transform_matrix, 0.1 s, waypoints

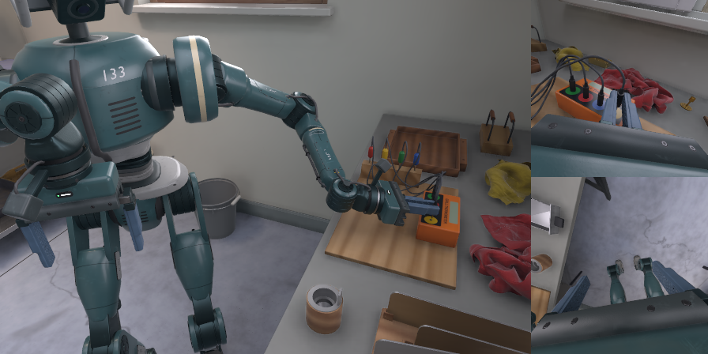R 416 28 260, 0 0 -100, 0 -100 0, 110. L 274 692 96, 27 95 -17, 96 -27 -1, 10. Base. Camera 846 190 598, -84 17 -52, 23 97 -4
right matrix: 1.000 0.000 0.000 0.416 0.000 -1.000 0.000 0.028 0.000 0.000 -1.000 0.260; gripper: 0.110
left matrix: 0.059 0.962 0.266 0.274 0.159 -0.272 0.949 0.692 0.986 -0.014 -0.169 0.096; gripper: 0.010
base: 0.000 0.000 0.000

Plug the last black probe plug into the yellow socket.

left matrix: 0.051 0.962 0.268 0.274 0.164 -0.273 0.948 0.692 0.985 -0.005 -0.171 0.089; gripper: 0.000
base: 0.000 0.000 -0.001
